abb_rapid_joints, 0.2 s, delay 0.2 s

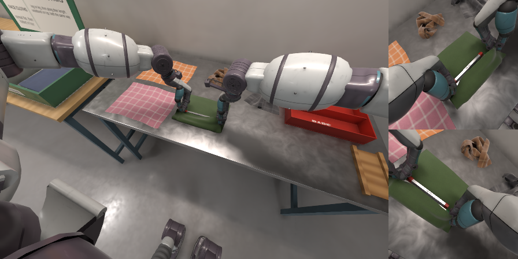R joints 114 22 -105 103 74 -73 75, 613 77 44, -46 -8 -88, 87 16 -47, 0, tips 19 50 154, 32 63 155, 4 62 154. L joints 110 66 -103 111 85 -58 33, 602 282 42, -46 -9 -88, -86 28 42, 0, tips 21 -57 150, 26 -69 154, 5 -66 153. Torso joints 443. Base. Head 24 57. Camera 198 28 584, 49 22 -84, 41 -91 0
T_ROB_R: MoveAbsJ [113.6,22.3,-104.5,103.5,74.1,-72.8,74.7], vmax, fine, tool0;
T_ROB_R: g_MoveTo 0.0;
T_ROB_R: Set_thumb [19.1,50.0,153.8];
T_ROB_R: Set_index [31.7,63.1,155.2];
T_ROB_R: Set_middle [3.7,61.7,154.3];
T_ROB_L: MoveAbsJ [110.4,66.4,-102.6,111.2,84.6,-57.9,33.5], vmax, fine, tool0;
T_ROB_L: g_MoveTo 0.0;
T_ROB_L: Set_thumb [21.0,-56.5,149.8];
T_ROB_L: Set_index [26.4,-68.6,153.8];
T_ROB_L: Set_middle [5.3,-66.2,153.0];
Set_torso [442.6];
Set_base [0.0,0.0,0.0];
Set_head [24.1,57.4];

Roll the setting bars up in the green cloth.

T_ROB_R: MoveAbsJ [112.6,21.3,-104.0,99.2,78.5,-73.5,69.2], vmax, fine, tool0;
T_ROB_R: Set_thumb [25.4,86.3,137.4];
T_ROB_R: Set_index [28.0,39.3,144.1];
T_ROB_R: Set_middle [6.5,50.4,148.4];
T_ROB_L: MoveAbsJ [109.9,64.5,-102.4,107.8,88.9,-60.1,31.0], vmax, fine, tool0;
T_ROB_L: Set_thumb [25.0,-77.1,140.3];
T_ROB_L: Set_index [28.6,-48.4,144.9];
T_ROB_L: Set_middle [6.0,-59.3,149.7];
Set_head [24.0,57.3];
